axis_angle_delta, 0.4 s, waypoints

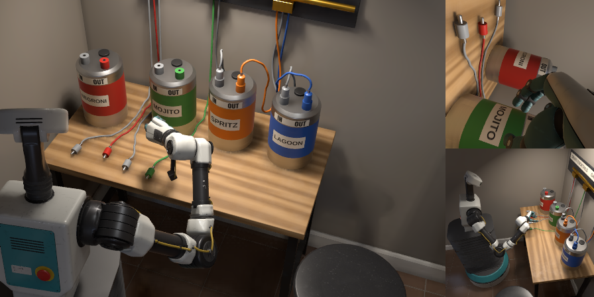R 601 -177 901, 88 -7 -46, 9 100 3, 39, tips 15 19 124, 24 74 125, 6 74 125, -10 40 66, -21 39 60. Base. Camera -834 -558 2242, 71 9 -69, 15 -99 3

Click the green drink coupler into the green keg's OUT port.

position: -4.0 4.4 -7.7; rotation: 0.07 0.99 -0.10 26.9; thumb: 0.0 -0.1 0.0; index: 0.0 0.1 0.0; middle: -0.1 0.0 0.0; ring: 0.0 0.0 0.0; little: 0.0 0.0 0.0
